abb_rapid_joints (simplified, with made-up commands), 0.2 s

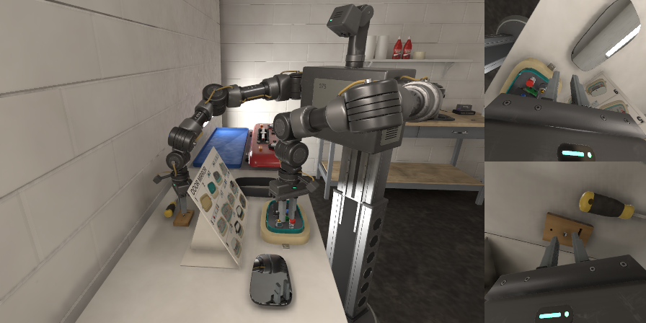R joints 86 18 -125 56 -57 16 -37, 635 -276 56, 0 0 -100, -14 -99 0, 26. L joints 96 16 -111 113 -71 -2 88, 450 120 159, 1 0 -100, 99 -12 1, 23. Torso joints 890. Base. Camera 987 677 625, -52 -78 -35, -83 55 0
T_ROB_R: MoveAbsJ [86.1,17.7,-125.1,56.3,-56.8,16.1,-37.1], v10, fine, tool0;
T_ROB_R: g_MoveTo 25.7;
T_ROB_L: MoveAbsJ [96.1,16.4,-110.6,112.6,-70.5,-2.1,87.8], v10, fine, tool0;
T_ROB_L: g_MoveTo 22.5;
Set_torso [890.4];
Set_base [0.0,0.0,0.0];

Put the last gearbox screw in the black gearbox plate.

T_ROB_R: MoveAbsJ [86.1,17.7,-125.0,56.5,-56.7,15.8,-37.1], v10, fine, tool0;
T_ROB_L: MoveAbsJ [96.1,16.5,-110.6,112.5,-70.5,-2.1,87.8], v10, fine, tool0;
Set_base [-0.2,0.0,0.0];
